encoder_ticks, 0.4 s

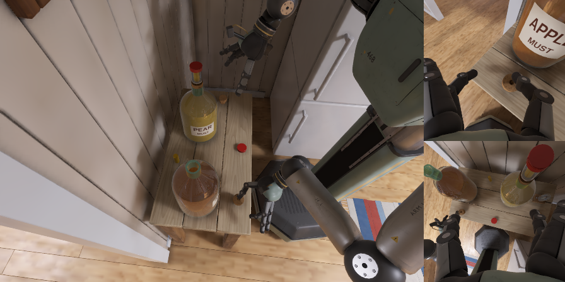R joints 111 44 -93 135 -81 -10 -92, 489 -136 407, 47 11 -88, 10 -99 -7, 126, tips 0 -76 145, 23 103 129, 0 74 147, -23 103 129. L joints 46 37 -97 111 -57 -94 -101, 458 194 83, 70 30 -64, 39 -92 -1, 63, tips 0 42 145, 23 -101 131, 0 -39 147, -23 -101 131. Torso joints 778. Base. Camera 612 402 888, -5 -53 -85, -100 10 0
3313,2543,987,3590,1121,1938,1001,126,0,-76,145,23,103,129,0,74,147,-23,103,129,2573,2465,947,3312,1397,974,893,63,0,42,145,23,-101,131,0,-39,147,-23,-101,131,778,0,0,2048

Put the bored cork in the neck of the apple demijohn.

3313,2543,987,3589,1122,1938,1000,126,0,-75,145,23,103,129,0,74,147,-23,103,129,2496,2386,1001,3273,1425,905,836,56,0,38,145,23,-103,129,0,-36,147,-23,-103,129,778,0,0,2048
